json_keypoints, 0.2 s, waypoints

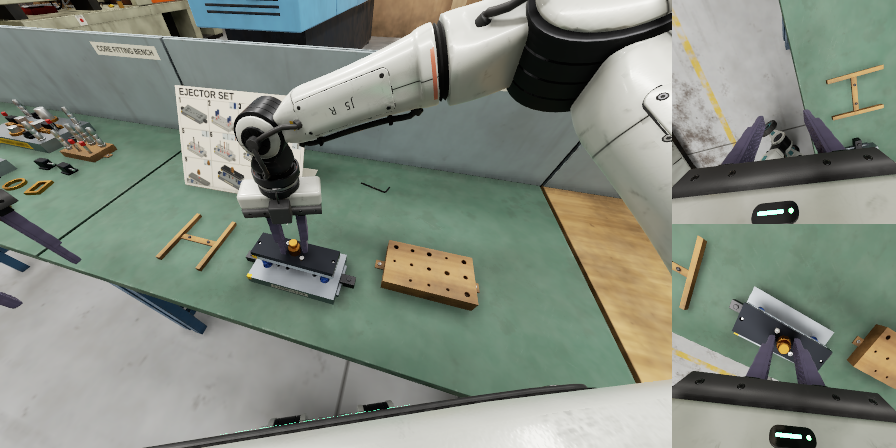R 438 47 103, 0 0 -100, -4 -100 0, 34. L 376 441 171, 0 0 -100, 87 -50 0, 72. Base. Head -7 49. Camera 148 -9 497, 65 -8 -75, -12 -99 0
{"right": {"points": [437.5, 46.5, 223.0, 438.6, 73.6, 103.1, 436.6, 19.8, 103.0]}, "left": {"points": [375.5, 441.1, 290.9, 415.7, 418.2, 171.0, 336.0, 464.1, 170.8]}, "base": [0.0, 0.0, 0.000], "head": [-0.119, 0.851]}

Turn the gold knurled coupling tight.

{"right": {"points": [436.4, 45.6, 248.0, 437.5, 72.7, 128.1, 435.5, 18.9, 128.0]}}
